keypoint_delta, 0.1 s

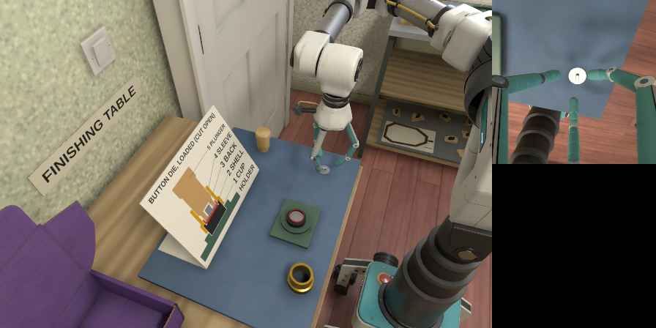R 165 716 615, 0 100 -1, 65 1 76, 45, tips 0 -29 199, 25 14 199, -25 14 199. Camera 772, -5 76 65, 100 6 0

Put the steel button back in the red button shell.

R503507505498500498504500505t500500500i500500500m499500500
